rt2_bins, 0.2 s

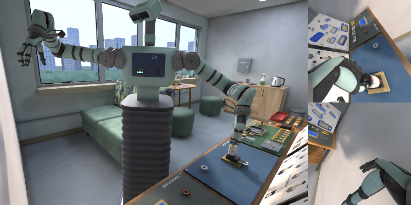R 358 -431 399, 0 0 -100, 100 0 0, 81, tips 13 -10 103, 18 89 104, 3 90 105. L 359 401 104, -18 6 -98, -92 34 19, 18, tips 12 -23 104, 20 -55 105, 6 -53 105. Base. Camera 989 58 421, -97 -2 -25, -3 100 4

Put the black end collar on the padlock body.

0 128 128 128 128 128 128 0 128 128 128 128 128 128 128 128 128 128 128 125 128 128 128 243 128 128 128 128 128 128 128 128 128 128 128 128
